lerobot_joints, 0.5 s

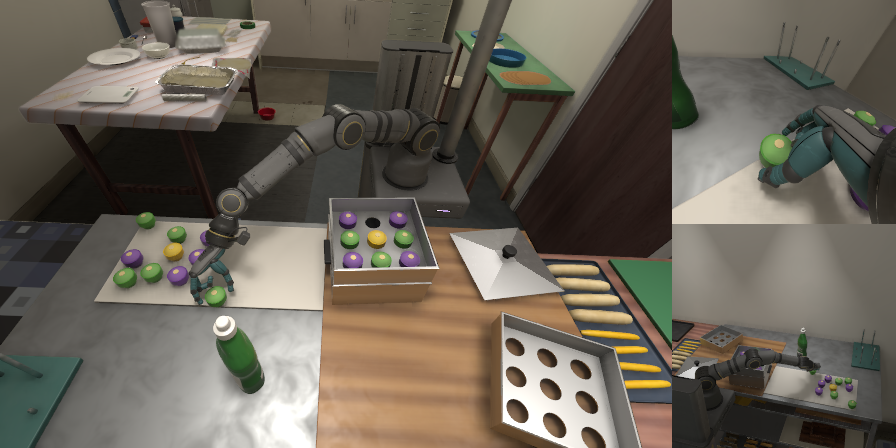R joints 60 66 7 50 36 29 -16, 502 -496 917, 43 26 -87, 51 -86 0, 38, tips 13 5 104, 13 74 105, 5 36 62. Torso joints 581. Base. Camera 864 -237 1554, -69 2 -73, -2 100 4
{"j1.pos": 60.3, "j2.pos": 66.1, "j3.pos": 7.4, "j4.pos": 49.8, "j5.pos": 36.5, "j6.pos": 29.2, "j7.pos": -16.4, "grip.pos": 47, "thumb_x.pos": 12.8, "thumb_y.pos": 4.6, "thumb_z.pos": 104.3, "index_x.pos": 12.6, "index_y.pos": 73.6, "index_z.pos": 105.5, "middle_x.pos": 5.4, "middle_y.pos": 36.4, "middle_z.pos": 62.4, "t1.pos": 580.7, "forward.pos": 0.0, "left.pos": 0.0, "turn_left.pos": 0.0}

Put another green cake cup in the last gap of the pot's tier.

{"j1.pos": 60.3, "j2.pos": 66.6, "j3.pos": 7.4, "j4.pos": 49.4, "j5.pos": 36.5, "j6.pos": 29.2, "j7.pos": -16.5, "grip.pos": 37, "thumb_x.pos": 12.8, "thumb_y.pos": 10.6, "thumb_z.pos": 104.3, "index_x.pos": 12.6, "index_y.pos": 69.6, "index_z.pos": 105.5, "middle_x.pos": 5.4, "middle_y.pos": 36.5, "middle_z.pos": 61.9, "t1.pos": 580.7, "forward.pos": 0.0, "left.pos": 0.0, "turn_left.pos": 0.0}
